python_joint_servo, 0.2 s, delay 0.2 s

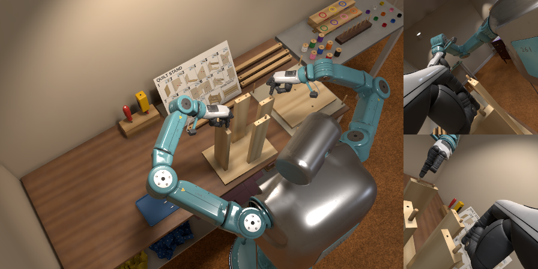R joints 73 66 -37 131 -94 67 -154, 423 -178 1216, 20 28 -94, 74 59 33, 0, tips 21 44 80, 18 47 124, 6 43 75. L joints 116 38 -99 91 -23 68 116, 407 60 1207, -19 -28 -94, 29 90 -32, 0, tips 21 -44 81, 17 -47 124, 6 -43 74. Torso joints 350. Base. Camera -164 540 2397, 43 -27 -86, -57 -82 -2
right.servo_j([1.281, 1.144, -0.654, 2.285, -1.644, 1.165, -2.680])
right.gripper.move(0.000)
right.move_thumb(0.021, 0.044, 0.080)
right.move_index(0.018, 0.047, 0.124)
right.move_middle(0.006, 0.043, 0.075)
left.servo_j([2.019, 0.665, -1.736, 1.585, -0.394, 1.192, 2.023])
left.gripper.move(0.000)
left.move_thumb(0.021, -0.044, 0.081)
left.move_index(0.017, -0.047, 0.124)
left.move_middle(0.006, -0.043, 0.074)
torso.move(0.350)
base.move(0.000, 0.000, 0.000)

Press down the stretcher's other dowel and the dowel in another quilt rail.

right.servo_j([1.245, 1.158, -0.661, 2.295, -1.665, 1.134, -2.686])
right.move_index(0.017, 0.047, 0.124)
right.move_middle(0.006, 0.044, 0.075)
left.servo_j([1.999, 0.670, -1.742, 1.596, -0.405, 1.178, 2.008])
left.move_thumb(0.022, -0.044, 0.080)
left.move_index(0.017, -0.047, 0.125)
